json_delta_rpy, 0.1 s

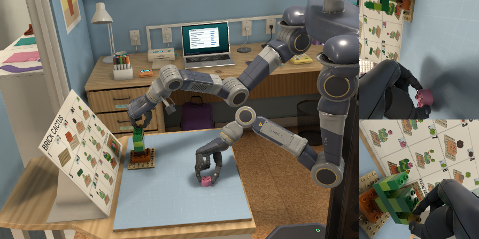R 680 -42 963, 11 -41 -90, 97 26 0, 5, tips 15 30 124, 16 56 126, 6 45 63, -10 43 56, -22 42 51. L 462 170 861, 18 59 -79, -96 27 -1, 16, tips 15 -25 124, 15 -66 125, 7 -45 62, -10 -42 56, -22 -42 51. Base. Camera 518 1197 1606, 1 -89 -45, -100 3 -8

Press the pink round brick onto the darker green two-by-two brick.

{"right": {"position": {"x": 0.2, "y": -0.1, "z": -1.6}, "rotation": {"roll": 0.5, "pitch": 0.3, "yaw": 0.0}, "grip": 0.00}, "left": {"grip": 0.00}}
